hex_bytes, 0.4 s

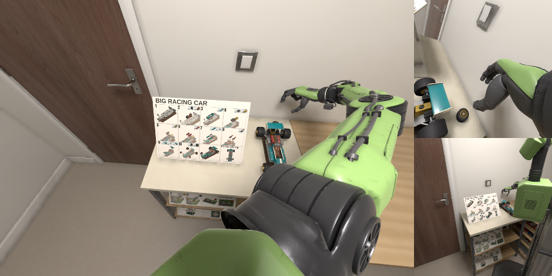R 406 500 593, -25 95 21, -58 -32 75, 56, tips 15 11 124, 23 83 126, 6 83 125, -10 40 67. Base. Head -38 52. Camera 677, 0 79 61, 100 0 0

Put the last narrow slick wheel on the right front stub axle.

7B48168B18EE7157F46838008008008008008008008008008008008007FA8007FF800800
